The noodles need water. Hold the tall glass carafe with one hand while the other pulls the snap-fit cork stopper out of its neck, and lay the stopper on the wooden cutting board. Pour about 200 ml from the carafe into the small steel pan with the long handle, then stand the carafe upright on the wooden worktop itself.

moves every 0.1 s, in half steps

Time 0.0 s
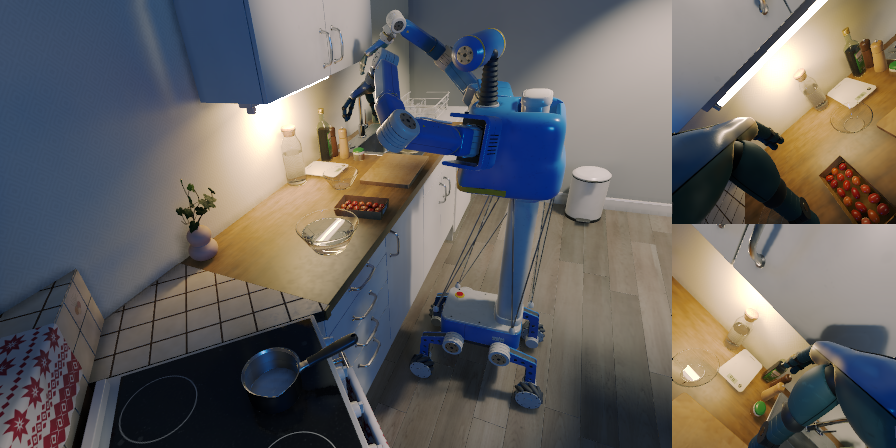C531 R531593726500600500409500542096t515488623i521606624m504606625e618591742 L510613619500600500591500458096t515512623i521394624m504394625e534601533

R503498500 L503498500
R506502497
R511508495
R524518491
R534528487
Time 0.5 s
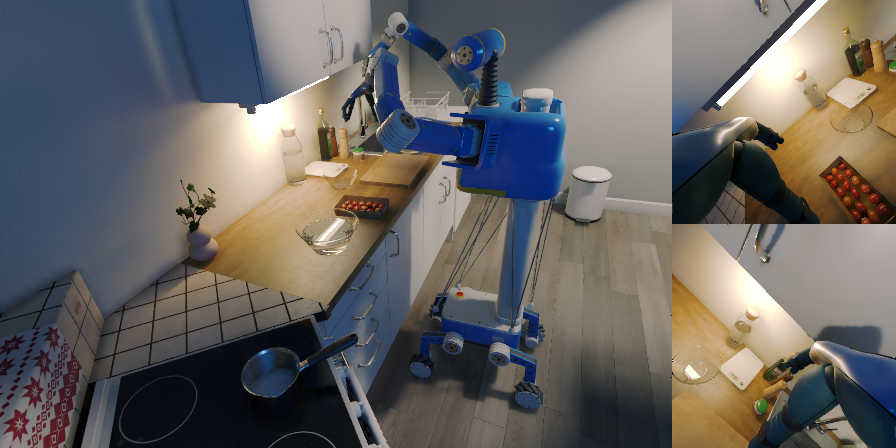C531 R534597725500600500409500542096t515488623i521606624m504606625e620592744 L510613619500600500591500458096t515512623i521394624m504394625e533601533

R544538480 L504496499
R553546477
R553548477
R547544480
R534532484
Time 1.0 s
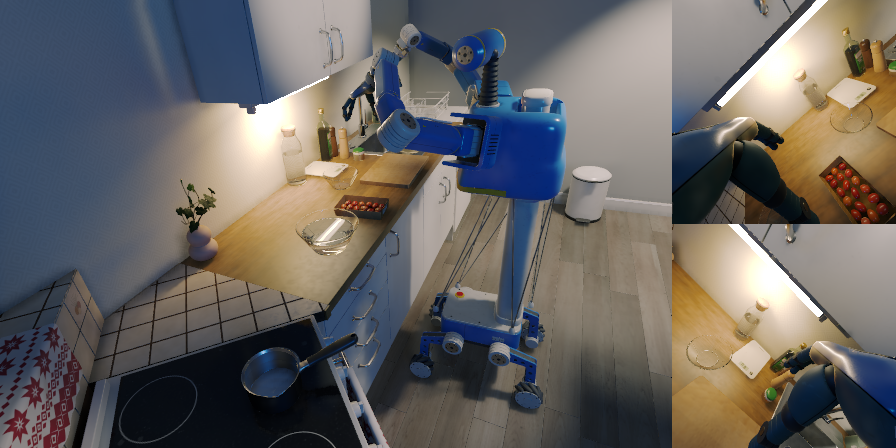C531 R546609719500600500409500542096t515488623i521606624m504606625e632597748 L511613619500600500591500458096t515512623i521394624m504394625e534601533

R523520489
R513510493
hold
hold
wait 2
R504496499
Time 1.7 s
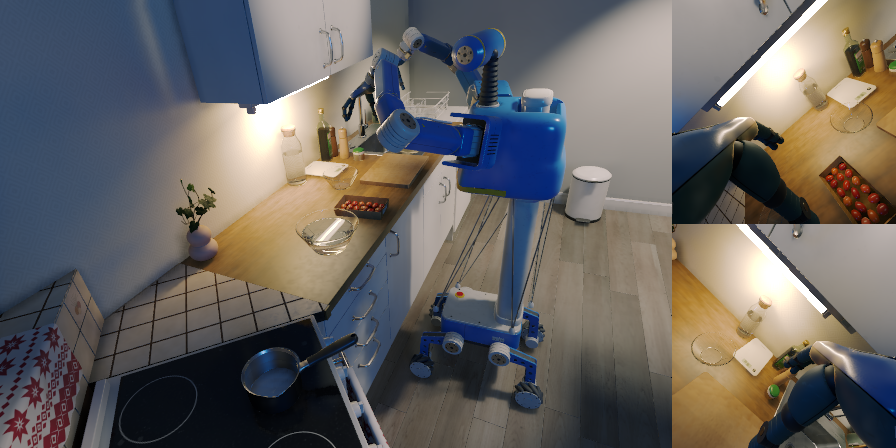C531 R548611718500600500409500542096t515488623i521606624m504606625e635598749 L510613619500600500591500458096t515512623i521394624m504394625e533601533

R506494497
hold
hold
hold
R501502499 L501502499
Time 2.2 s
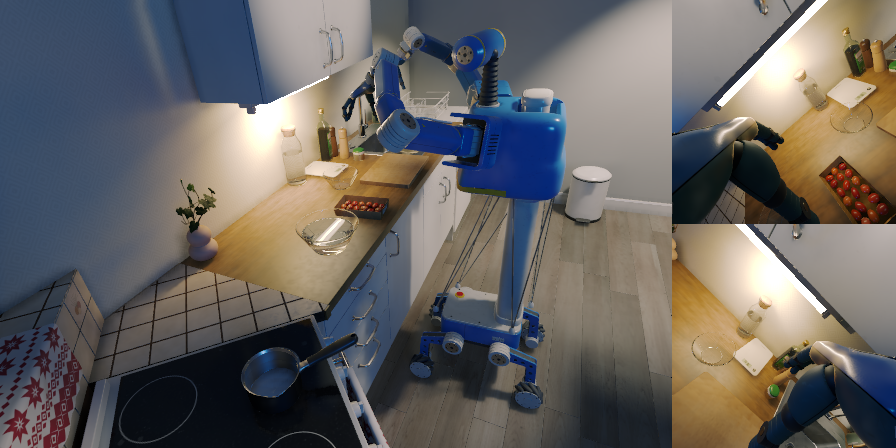C531 R549611718500600500409500542096t515488623i521606624m504606625e635598749 L510613619500600500591500458096t515512623i521394624m504394625e533601533

R501514499e500516500 L501516499e499518501
R503530500e500532500 L501530499e499534501
R503534500e499540499 L501534499e500540503
R501524499e499530499 L503524500e500530503
R501510499 L503510500
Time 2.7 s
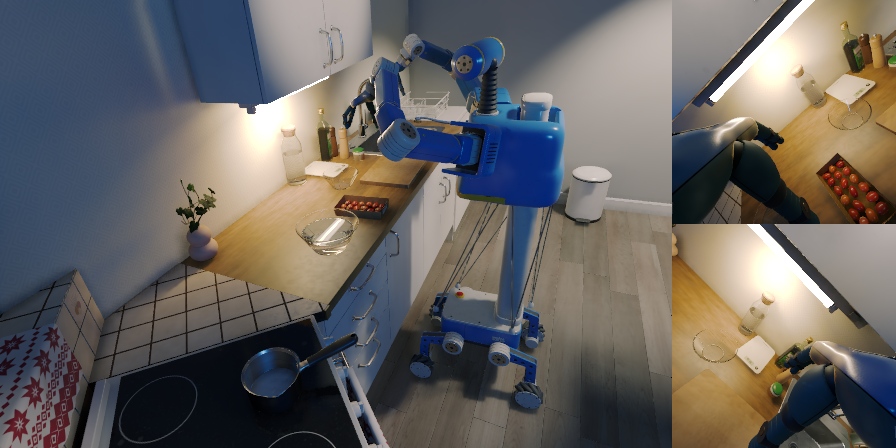C531 R548618718500600500409500542096t515488623i521606624m504606625e635604749 L510621619500600500591500458096t515512623i521394624m504394625e534608533

hold
hold
hold
hold
B500499500
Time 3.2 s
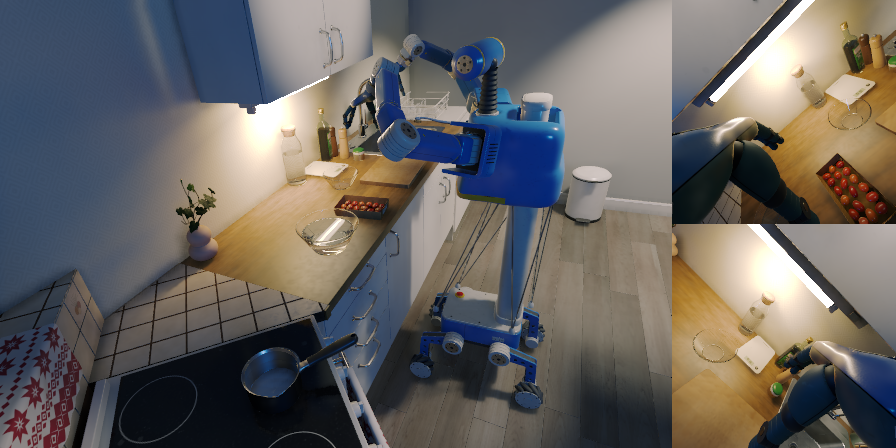C531 R548618718500600500409500542096t515488623i521606624m504606625e635604749 L510620619500600500591500458096t515512623i521394624m504394625e534608533

B501493499
B503481498
B505468498
B507457497
B509447495
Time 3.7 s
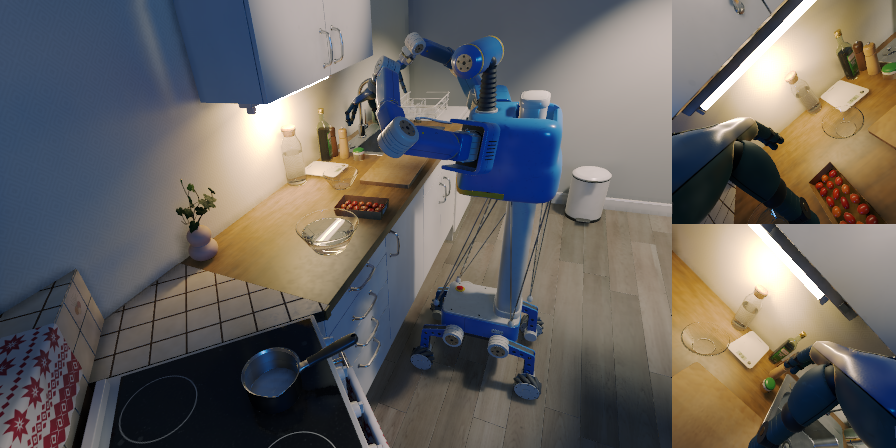C531 R553617732501600501410500543096t515488623i521606624m504606625e640605761 L514621633500600501590500457096t515512623i521394624m504394625e536608546

B510440494
B510437494
B510436494
B510439495
B510443495
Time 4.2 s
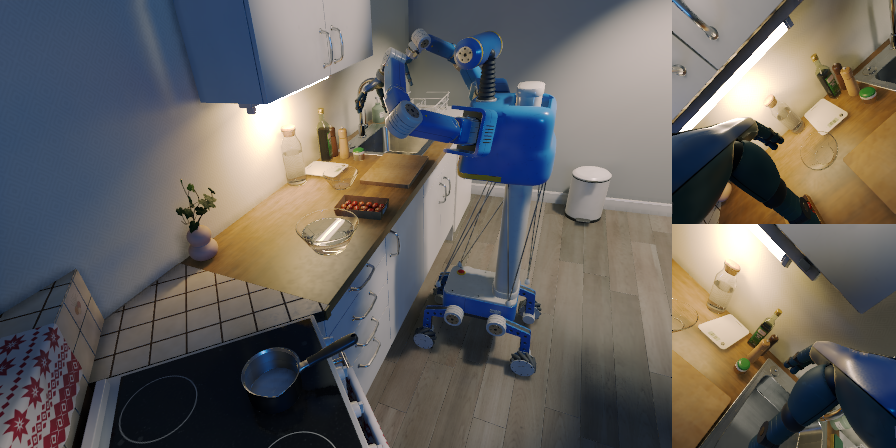C531 R566618769500600500410500545096t515488623i521606624m504606625e652605793 L525620671500600500590500456096t515512623i521394624m504394625e544608580

B508450495
B507459496
B505470497
B503482498
hold
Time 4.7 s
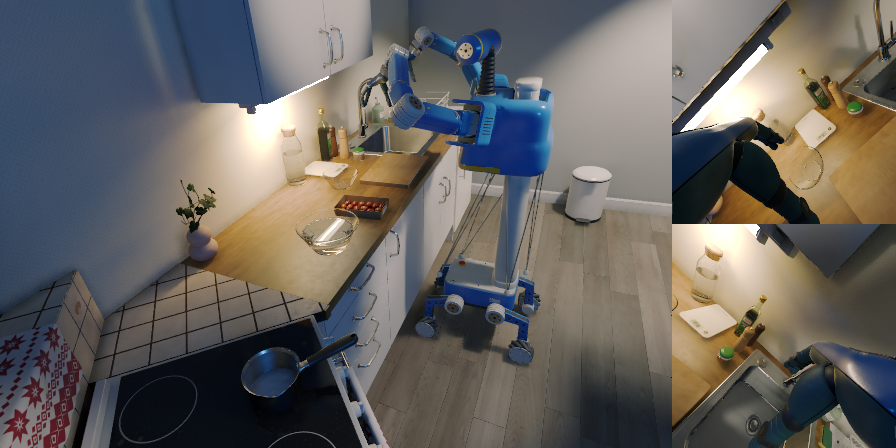C531 R572618787500600499411500546096t515488623i521606624m504606625e658604812 L530620690500600499589500454096t515512623i521394624m504394625e549608600

hold
hold
hold
hold
L507496510
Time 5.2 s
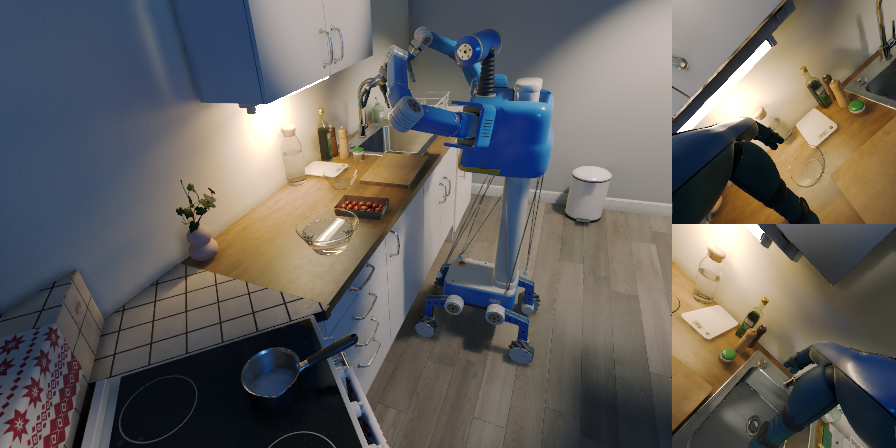C531 R571618784500600500411500545096t515488623i521606624m504606625e659604812 L529621687500600500589500455096t515512623i521394624m504394625e549608600

hold
hold
hold
hold
hold
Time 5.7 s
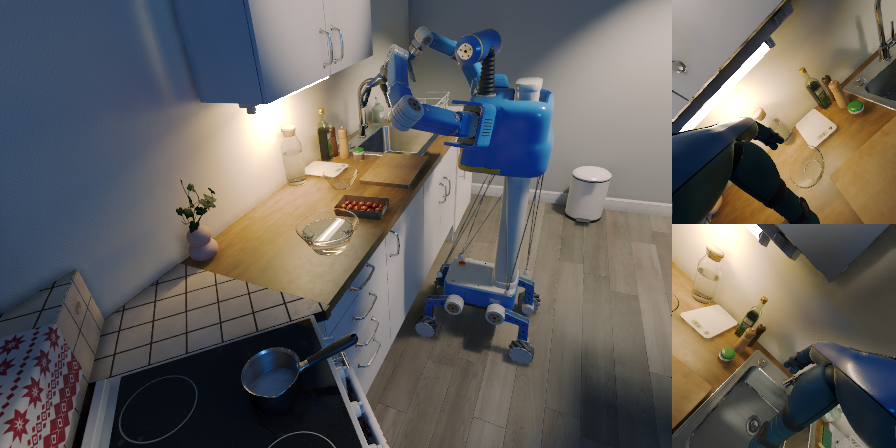C531 R571618785500600500411500546096t515488623i521606624m504606625e659604812 L529620687500600500589500454096t515512623i521394624m504394625e549608600

Lt500502499i500497498m500499499
Lt500509496i500489495m500493497
Lt500517491i500482489m500486492
Lt500519487i500479485m500480486
Lt502516488m500486489
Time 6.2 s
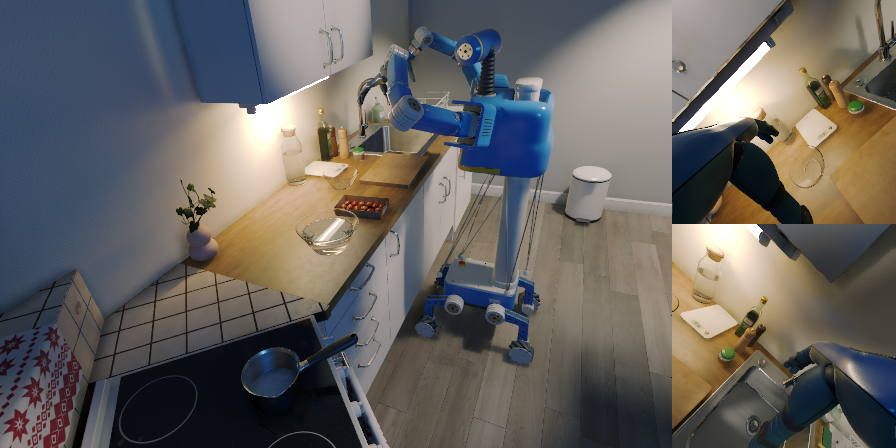C531 R571618785500600500411500546096t515488623i521606624m504606625e659604812 L529620687500600500589500454096t515530613i521376613m504377615e549608600

Lt501509491i500491491m500491492
Lt498504495m500494495
Lm500496497
Lt499498502i500503503m500503503
L497502500503498500500t501496504i500505504
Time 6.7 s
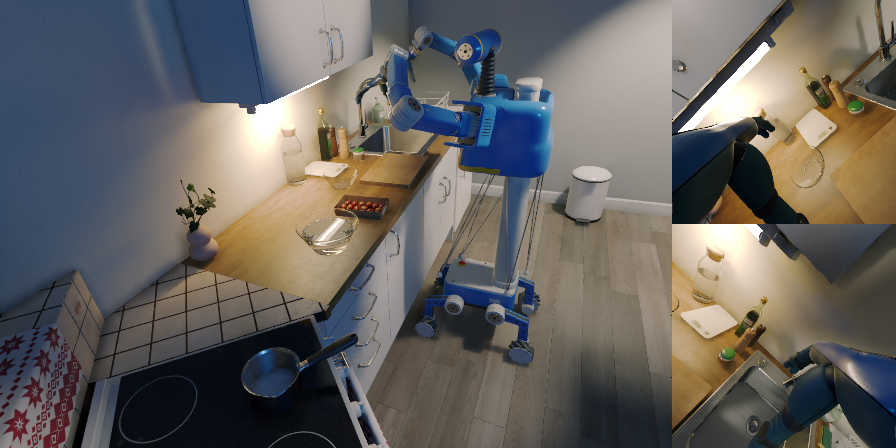C531 R571618785500600500411500546096t515488623i521606624m504606625e659604812 L529620687500600500589500455096t514535608i521372609m504372611e549608600

L489506500507496502500t501496504i500505504m500505504
L476516501513492502500i500501500m500501500
L463524502518488502500t500495503i500504502m500502501
L450532503524484502500t500499502i500501502m500501501
L440538504528482504500t500497501i500502501m500502501
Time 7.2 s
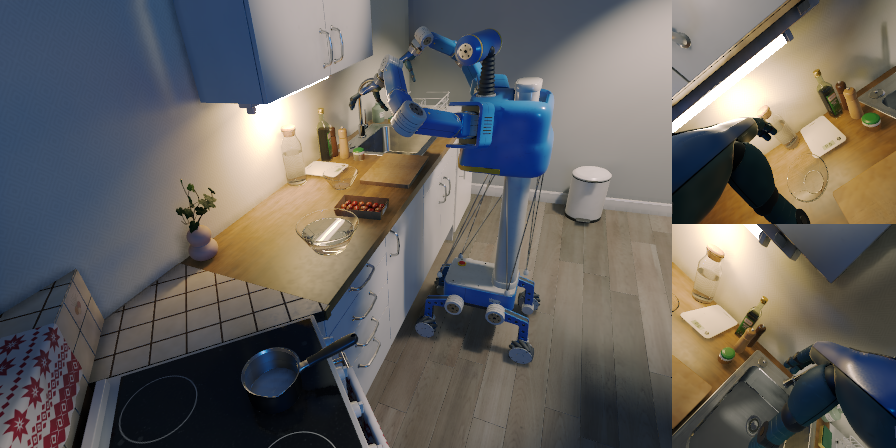C531 R571618785500600500411500545096t515488623i521606624m504606625e659604812 L519627689498599515593507465096t515530612i521376612m504376613e550612596

L435542504530480505500t500503498i500499500m500499500
L435544504532480505500t500501499m500499500
L433544505532480505500t500501500i500499500m500499500
L435544507532480505500
L436544505532480505500
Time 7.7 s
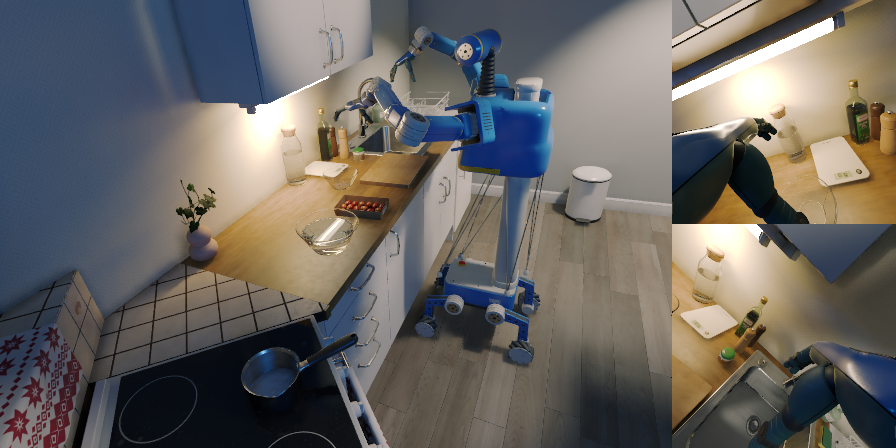C531 R571618785500600500411500546096t515488623i521606624m504606625e659604812 L501639692490590541597518485096t515531612i521376612m504375613e553619590

L436546505532478505500
L436546508532478505500
L436546508531480504500e487532507
L436544508531480504500e486534508
L436544508532480505500
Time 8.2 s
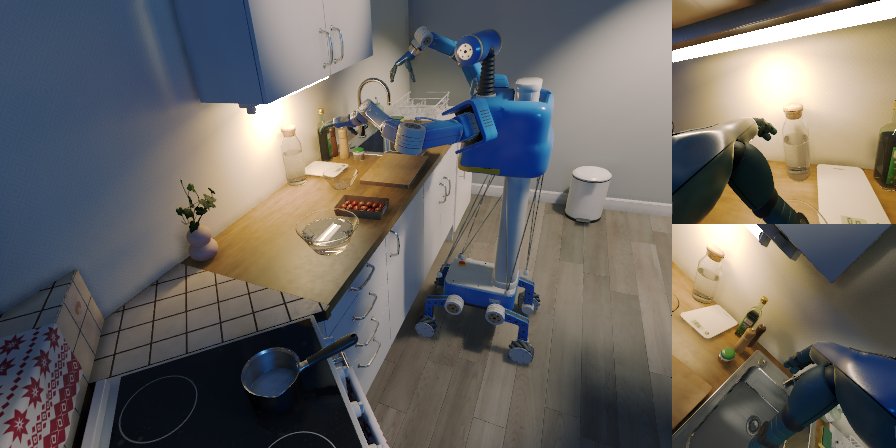C531 R571618785500600500411500546096t515488623i521606624m504606625e659605812 L483651695478575562597521509096t515531612i521376612m504375613e551627590

L438546507532480505500
L436546508532478505500
L436546508532478505500
L436546511531478504500
L435546510531478504500
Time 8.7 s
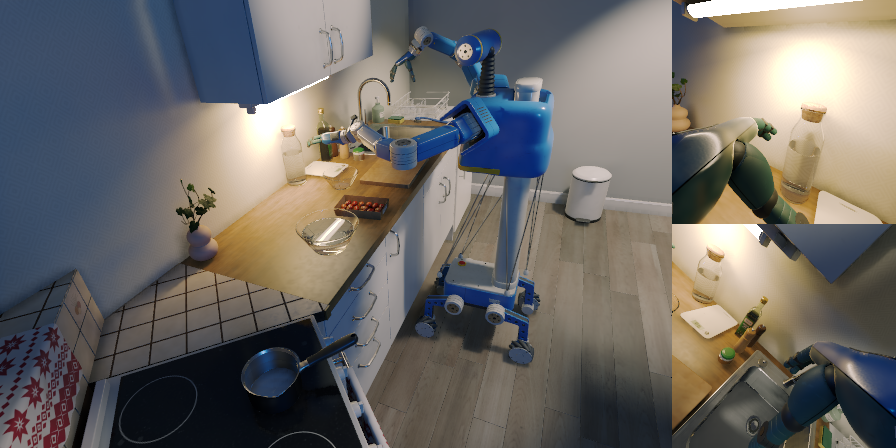C531 R571618785500600500411500546096t515488623i521606624m504606625e659605812 L465663698463554575593518533096t515531612i521376612m504375613e545644595

L436546511532478505500
L438546510532478505500e488578545
L438546510532480505500
L436542511531480506500
L437544513530478505500e501598576
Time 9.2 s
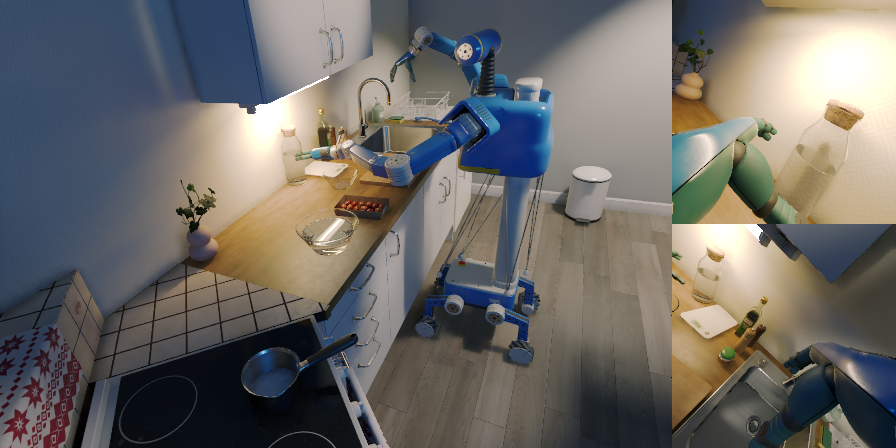C531 R571618785500600500411500546096t515488623i521606624m504606625e659604812 L447674701447530579584509553096t515531612i521376612m504375613e542664608

L445540511528480504500e508596581
L453536509525484503500e512580577
L466524505518488505500e511556564
L480514502511490503500e510536548
L492504500e506520530
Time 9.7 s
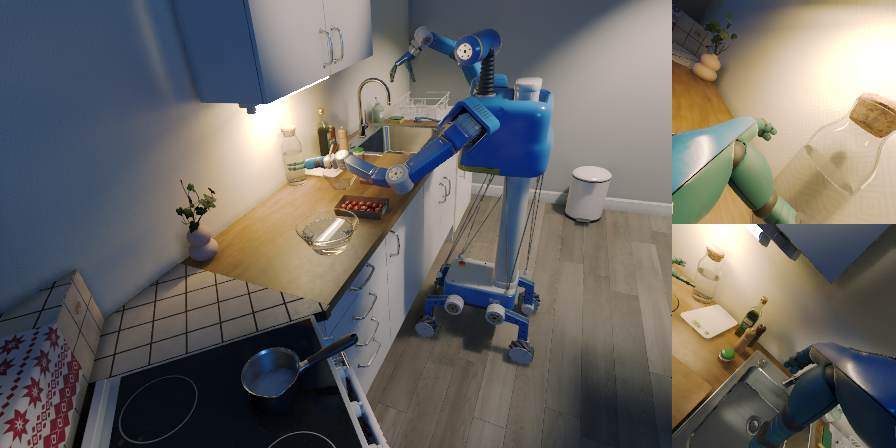C531 R571618785500600500411500545096t515488623i521606624m504606625e659604812 L437682703437516576577500563096t515531612i521376612m504375613e545682624

L497498500503498500500e502508514
L501496499e500502506
Le498500504
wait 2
L503494500
L506492500
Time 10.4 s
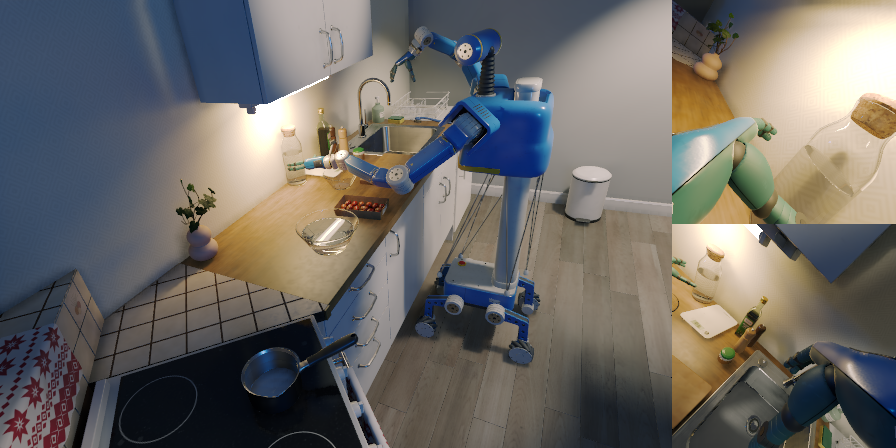C531 R571618785500600500411500546096t515488623i521606624m504606625e659604812 L437682703437516576577500564096t515531612i521376612m504375613e545683626

hold
hold
hold
L490502510t500495503i500505504m500506504
L478508523e497512552
L466514540i500505504m500505504e499516583
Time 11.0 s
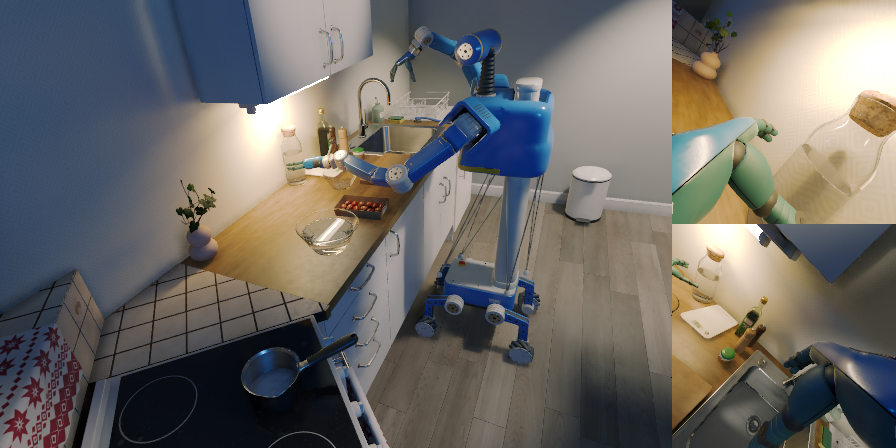C531 R571618785500600500411500546096t515488623i521606624m504606625e659604812 L435682706437515576577500563096t515528614i521379615m504379616e545684630

L461520546500498500500i500506504m500505504
L463514546t500499501
L469508540t500499501
L478502529t500497502e495480565
L487500518t500497502m500501500e500486550
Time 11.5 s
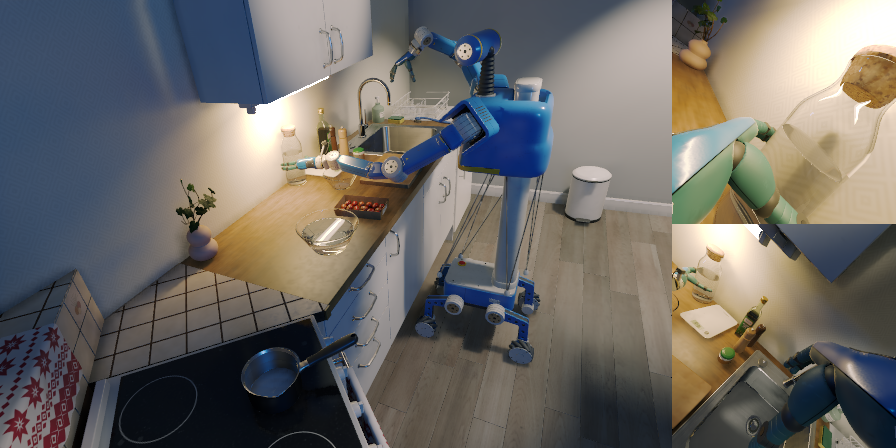C531 R571618785500600500411500545096t515488623i521606624m504606625e659604812 L425686717437515576577500564096t515524616i521385619m504384620e543681650

L496500507t500497501i500503501m500502500
L500496500t500501500i501500500m500500499
Lt500499501i500499500m500499500
Lm500499500
Lt500495503i500504503m500504503
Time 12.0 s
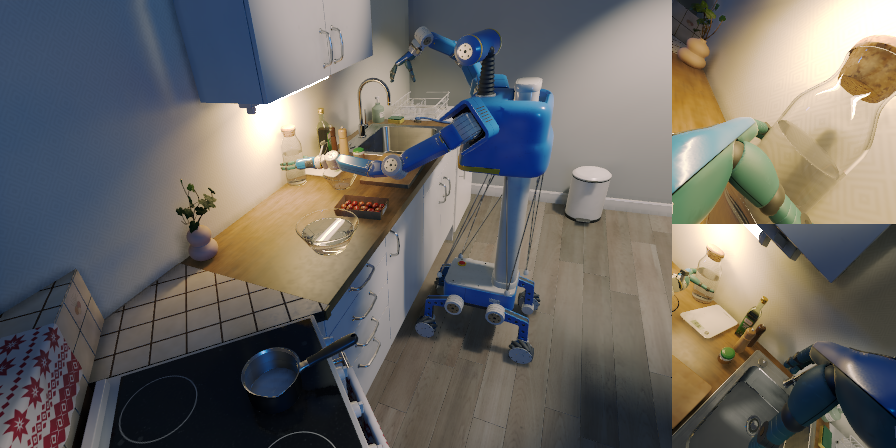C531 R571618785500600500411500546096t515488623i521606624m504606625e659604812 L424687718437516576577500564096t515522618i521385619m504384620e544680653

L500496500i500506503m500505503
L499498501t500493504i500507504m500505503
Lt500494503i500507503m500505503
Lt500499500i500503502m500505503
Li500501501m500505502
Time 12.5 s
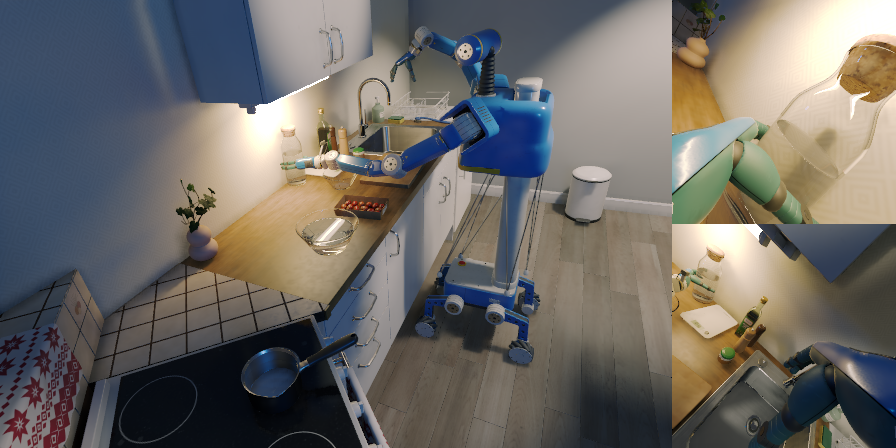C531 R572618785500600500411500546096t515488623i521606624m504606625e659604812 L424687718437515576577500564096t515518621i521390622m504392625e543680654

Lm500506501
Lm500505500
Lm500504500
Lm500504500
Lm500505500
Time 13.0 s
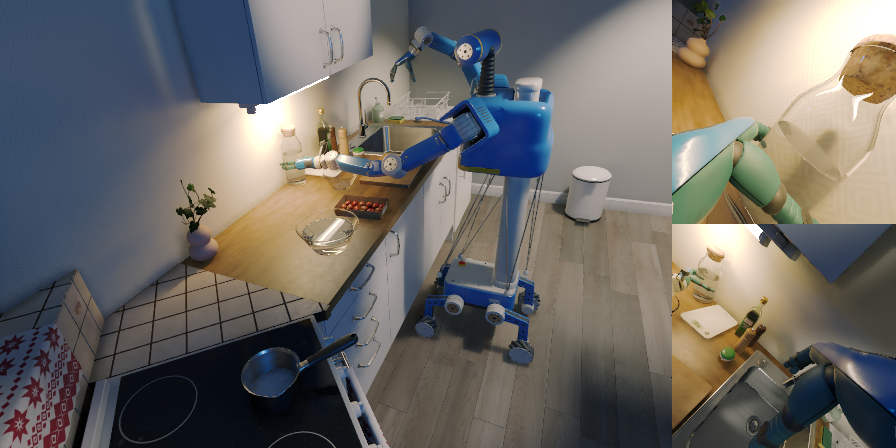C531 R571618785500600500411500546096t515488623i521606624m504606625e659604812 L424687718437515576577500564096t515518620i522389622m504400625e543680654

Lm500505500
Lm500505500
Lt500493502i499509503m500501500
Lt500479505i499517505m500506500
Lt501467505i499524506m500511500
Lt501466504i499525506m500512500
hold
Lm500512500
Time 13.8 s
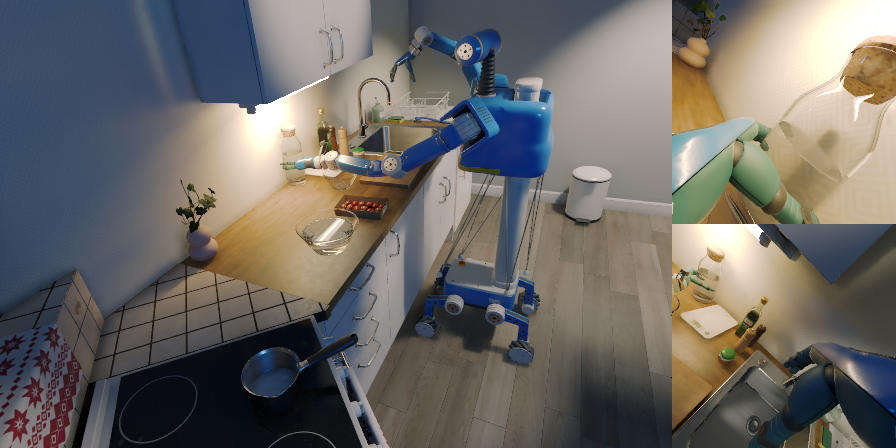C531 R571618785500600500411500546096t515488623i521606624m504606625e659604812 L424687718437515576577500564096t515512622i521394624m504403626e543680654

hold
hold
hold
hold
L503496503
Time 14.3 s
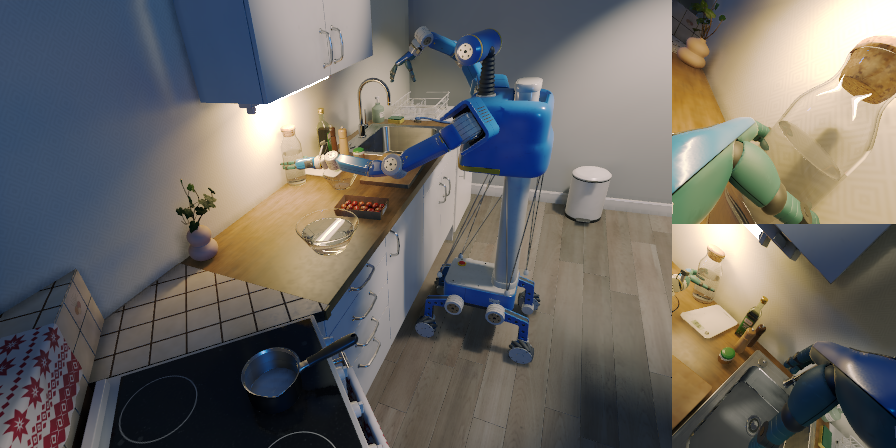C531 R571618785500600500411500546096t515488623i521606624m504606625e659604812 L424687718437515576577500564096t516511623i521392623m504401626e543680654

hold
Lt500471503m500515500
hold
Rt500504501i500496501m500495500
R499496490500498500500t500508502i500495501m500497500 L504492499
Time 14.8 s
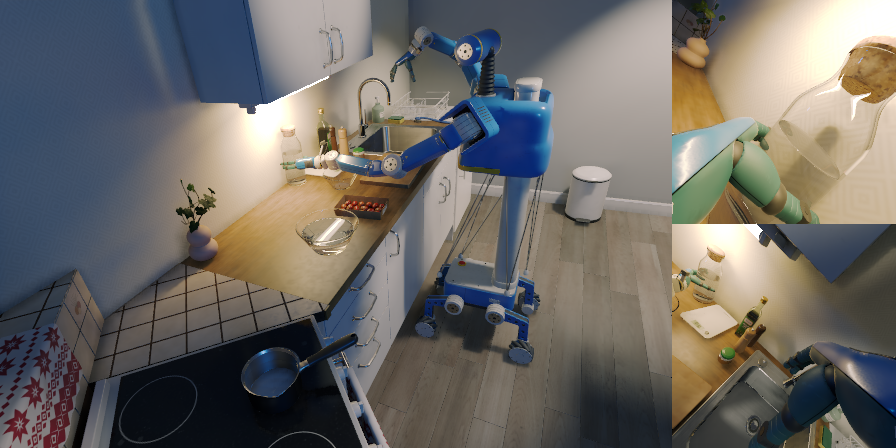C531 R571618785500600500411500545096t515490624i521603625m504604625e659604812 L424687718437515576577500564096t515511623i521391623m504401626e543680654

R491492479500496500500t500503501i500497501m500496500 L506484497
R483486461500494500500t500501500 L509470495
R476482446500490500500 L514450492
R471476429501486501500 L520422489
R470472419501486501500 L524398488t505468503i500527506m501514500
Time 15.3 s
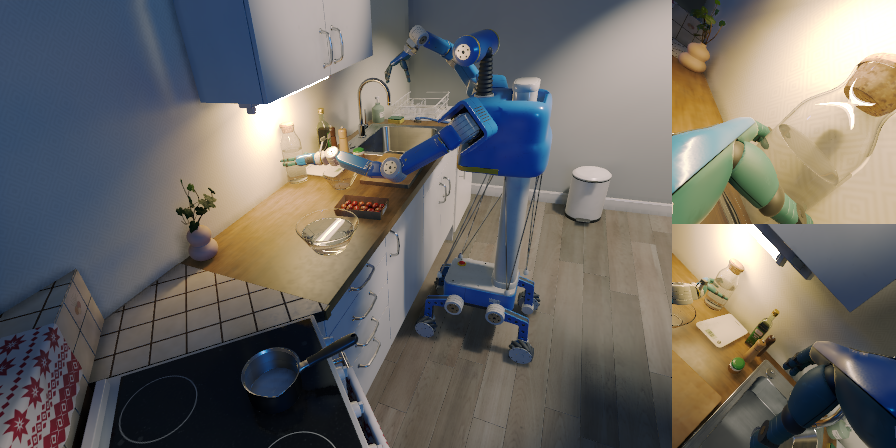C531 R563615773501600500407501537094t515493624i521602626m504602625e649602810 L425680717436516576576499564096t508510622i521391623m502400626e543681649

R470472413500484503500 L530386491
R468472414499484501500 L536382491500504503500e484474466
R465474417499484501500 L547398491501508501500e487480457
R464474416501484501500 L561416492501512501500e497492450
R464474416501484501500 L582448491503516500500e509510439
